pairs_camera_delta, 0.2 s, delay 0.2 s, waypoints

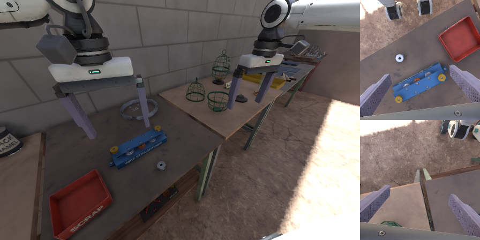R 254 -69 469, 0 79 61, -94 20 -26, 128. L -162 19 328, 0 79 61, -94 20 -26, 128. Base. Camera 1307, 0 -79 -61

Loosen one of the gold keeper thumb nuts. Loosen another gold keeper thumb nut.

R: position x=+1 y=+0 z=-2 rotation rx=+0.2 ry=+0.0 rz=+0.0 | L: position x=+1 y=+0 z=-2 rotation rx=+0.2 ry=+0.0 rz=+0.0 | base forward=+11 left=+0 turn_left=+0.0
